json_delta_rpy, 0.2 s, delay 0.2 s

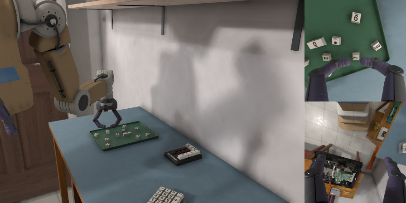R 283 25 336, 0 0 -100, 0 100 0, 126, tips 0 -74 146, 0 74 147. L -183 602 28, 0 -1 -100, -58 -81 0, 18, tips 0 18 130, 0 -17 131. Base. Camera 740 -11 514, -68 66 -31, 70 72 0

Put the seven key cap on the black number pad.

{"left": {"position": {"x": -0.1, "y": -1.2, "z": -1.9}, "grip": 0.09, "thumb": {"thumb_x": 0.0, "thumb_y": -4.9, "thumb_z": 0.0}, "index": {"index_x": 0.0, "index_y": 4.5, "index_z": -0.4}}}
